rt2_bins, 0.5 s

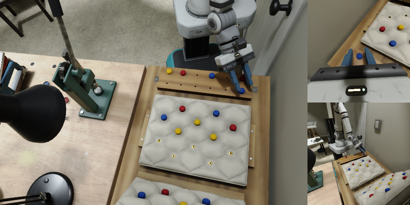R 527 44 44, 72 24 -65, 31 -95 0, 34. Camera 888 -179 738, -44 -11 -89, 9 98 -16

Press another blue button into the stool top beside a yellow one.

0 128 129 116 128 128 128 175
